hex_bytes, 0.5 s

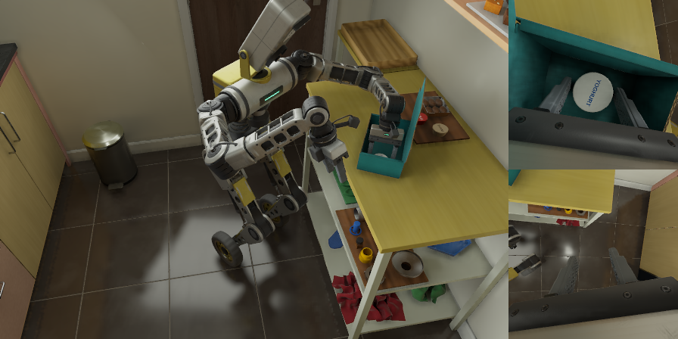R 198 791 747, 33 94 -11, 42 -25 -87, 50. L 422 1018 1021, -11 94 -32, -95 0 32, 68. Base. Camera 1043, -3 72 70, 100 4 0

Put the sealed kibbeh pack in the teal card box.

8008008008008008008C590084A3C780080080059F800800800
